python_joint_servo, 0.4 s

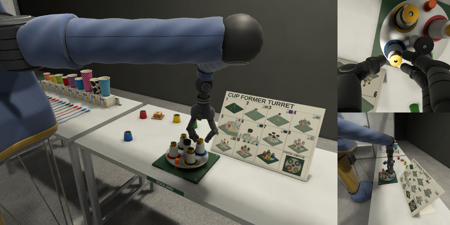R joints 95 64 -115 106 -71 -3 28, 667 -490 128, 0 0 -100, -23 97 0, 31, tips 0 -27 176, 15 26 178, -15 26 178. Torso joints 839. Base. Camera -248 -944 710, 75 53 -40, 57 -82 -2
arm.servo_j([1.666, 1.124, -1.999, 1.852, -1.232, -0.057, 0.480])
arm.gripper.move(0.031)
arm.move_thumb(0.000, -0.027, 0.176)
arm.move_index(0.015, 0.026, 0.178)
arm.move_middle(-0.015, 0.026, 0.178)
torso.move(0.839)
base.move(0.000, 0.000, 0.000)

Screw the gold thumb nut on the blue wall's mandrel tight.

arm.servo_j([1.677, 1.112, -2.029, 1.847, -1.210, -0.059, -0.298])
torso.move(0.845)
